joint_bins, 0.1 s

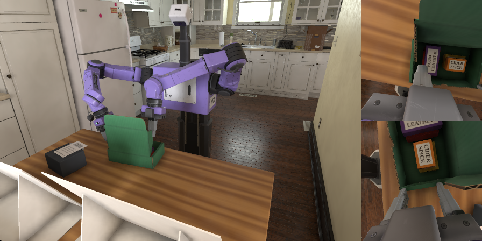R joints 113 51 61 101 -37 -76 -38, 501 -162 68, -5 38 -92, 99 13 0, 64. L joints 132 19 58 106 -50 -75 101, 484 36 128, 28 2 -96, 6 -100 0, 0. Torso joints 728. Base. Camera 1225 524 582, -83 -39 -41, -42 91 -1

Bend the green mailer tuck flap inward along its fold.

128 128 128 128 128 128 128 172 124 130 137 120 136 116 104 0 128 128 128 128
